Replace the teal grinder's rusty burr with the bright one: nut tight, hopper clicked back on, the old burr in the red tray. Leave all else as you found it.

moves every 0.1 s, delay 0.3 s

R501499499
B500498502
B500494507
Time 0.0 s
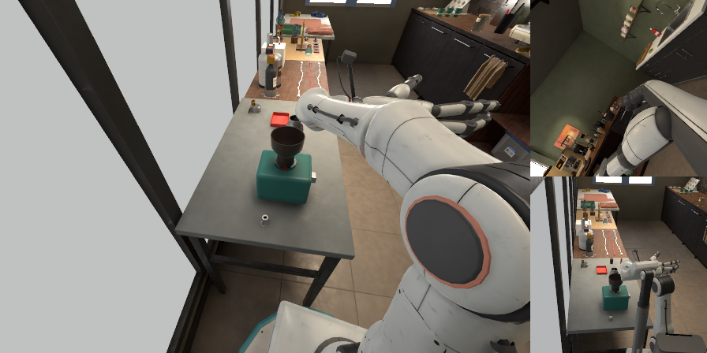C546 R602550365590489543544503410136t521485675i530648677m506649678r482650673l460647646e542535269

B501488515
R501500498 B502482523
B502476530
B502471537
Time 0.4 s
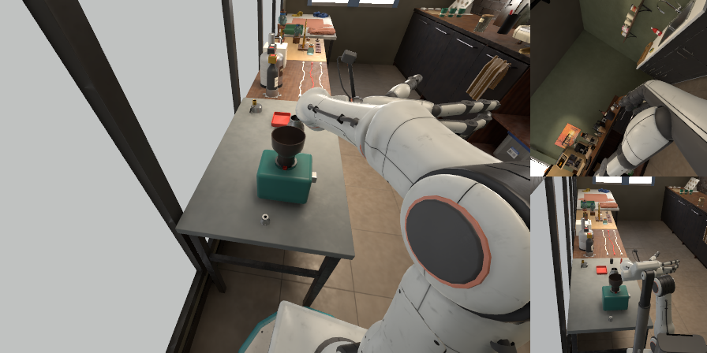C546 R602550365590489543543502410136t521485675i530648677m506649678r482650673l460647646e541535269

B503465544
B504460551
B505455556
B505451562
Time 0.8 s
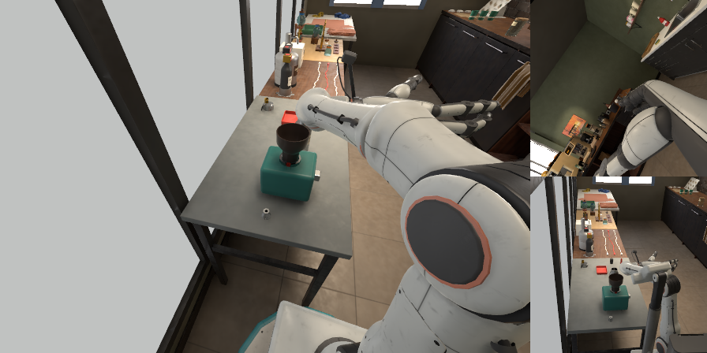C546 R602550365590489543543503410136t521485675i530648677m506649678r482650673l460647646e541535269

B506447567
B507444571
B507440576
B507439578
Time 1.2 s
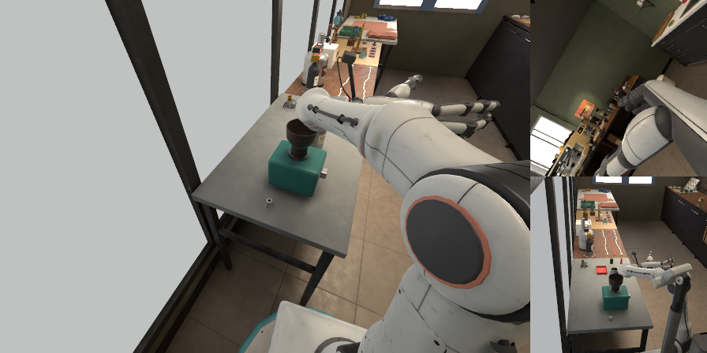C546 R602550365590489543543503410136t521484675i530648677m506649678r482650673l460647646e540535270

B508437580
B509434583
B508435582
B509434585
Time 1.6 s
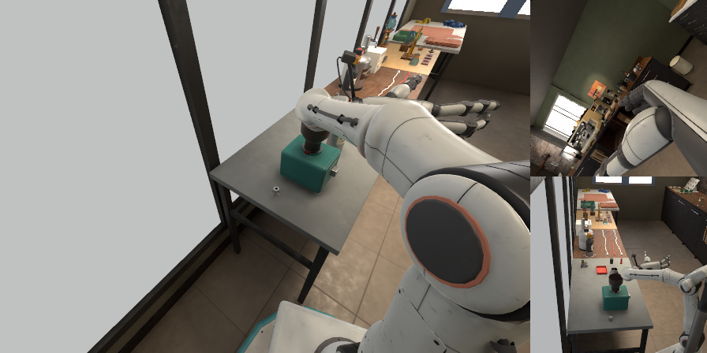C546 R602550365590489543543503410136t521484675i530648677m506649678r482650673l460647646e540535270

B509434584
B509434584
B508436581
B507438579
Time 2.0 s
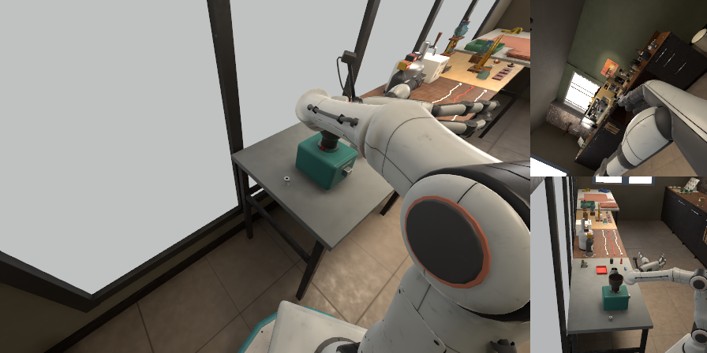C546 R602550365590489543543503410136t521484675i530648677m506649678r482650673l460647646e539535270

B507441576
B507442574
B507445569
B506450563
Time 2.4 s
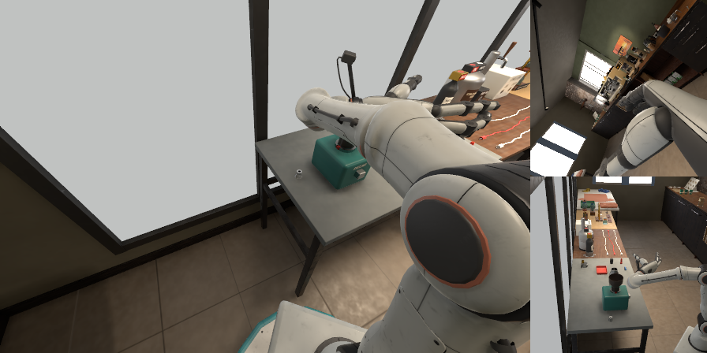C546 R602550365590489543543503410136t521484675i530648677m506649678r482650673l460647646e540535270

B505454559
B504459553
B503463548
B502469540
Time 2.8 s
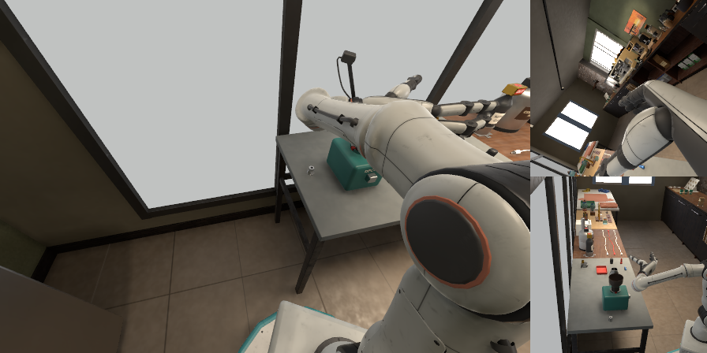C546 R602550365590489543543503410136t521484675i530648677m506649678r482650673l460647646e540535270

B502474533
B502479526
B501485518
B501491511
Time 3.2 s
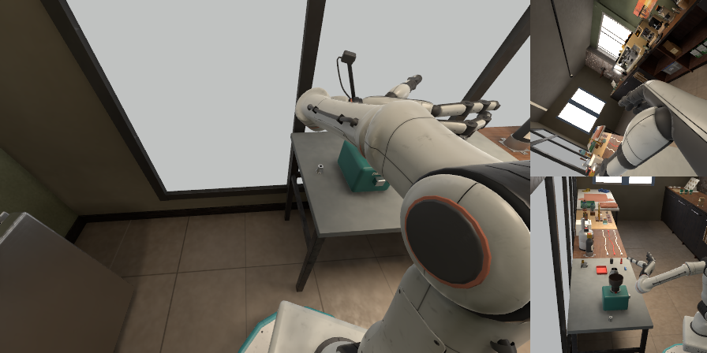C546 R602550365590489543543503410136t521484675i530648677m506649678r482650673l460647646e541535270

B501495504
B502491500
B506479499
B510464500
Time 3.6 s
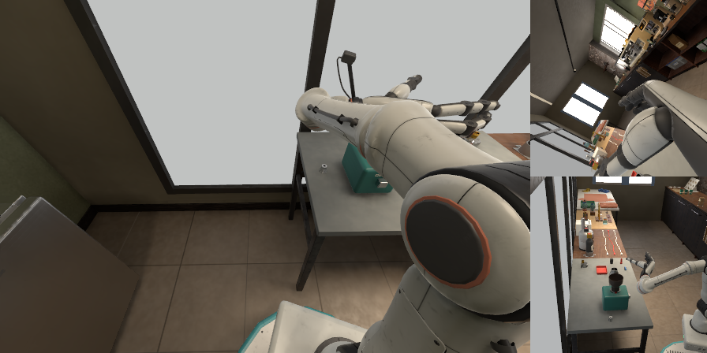C546 R602550365590489543544503410136t521484675i530648677m506649678r482650673l460647646e541535269

B513453500
B515445500
B516441499
B516441499
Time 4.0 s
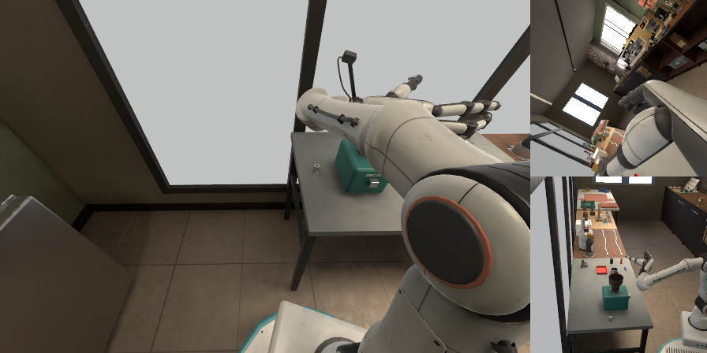C546 R602550365590489543543503410136t521484675i530648677m506649678r482650673l460647646e540535269

B514447500
B512455500
B509466500
B506479500
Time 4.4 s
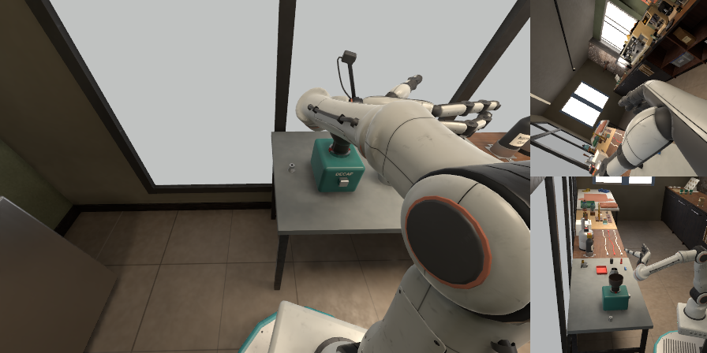C546 R602550365590489543543503410136t521484675i530648677m506649678r482650673l460647646e541535269

hold
hold
hold
hold
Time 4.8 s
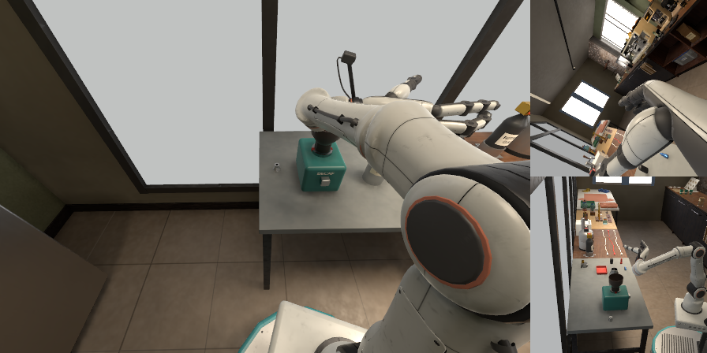C546 R602551365590489543544503410136t521484675i530648677m506649678r482650673l460647646e541535269

hold
hold
Ri501500500r500497501
Ri502500500m501500500r500465500l501486506
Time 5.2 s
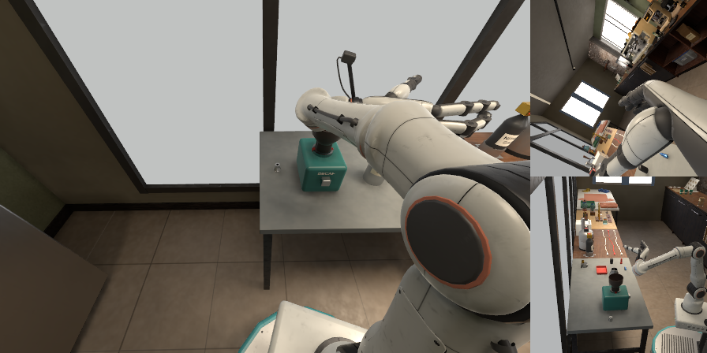C546 R602550365590489543544503410136t521484675i530648677m506649678r482650673l460647646e542535269

Ri503500500m502500500r501423476l505444506
Rm503500500r503417439l510413476
Rr504447424l508428440
Ri501500500l504465438
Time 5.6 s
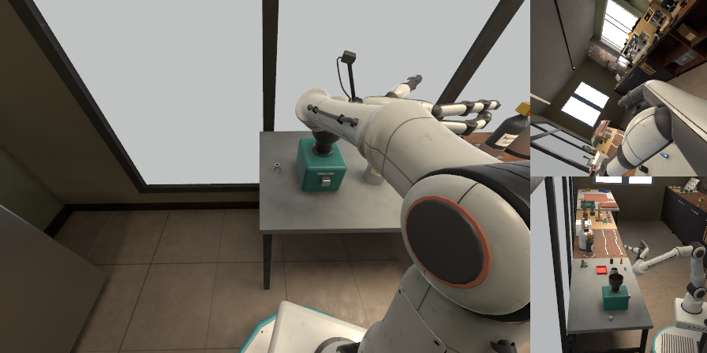C546 R602550365590489543544503410136t521485675i531648677m506649678r482628674l461638650e542535269

Rl501497462
Rr500501495l501500491
R502499498499500501500r500500498l501500497
R506499493497501504500r500500499l501500497
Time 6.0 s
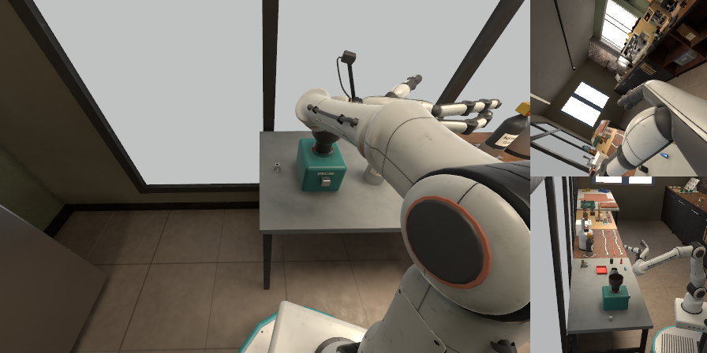C546 R602550365590489543544503410136t521484675i533648677m509649678r486557597l469554593e542535269

R511499487493502509500
R516500479488502516500
R520501473484501522500
R518503470482499526500
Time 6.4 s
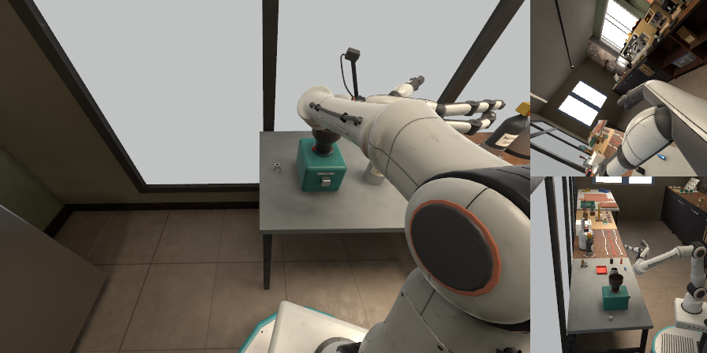C546 R603551363590494542543501410136t521484675i534648677m509649678r486557594l470555586e542535268

R514505469481496528500
R507507472482491528500
R501508476483487528500
R494509481485483527500
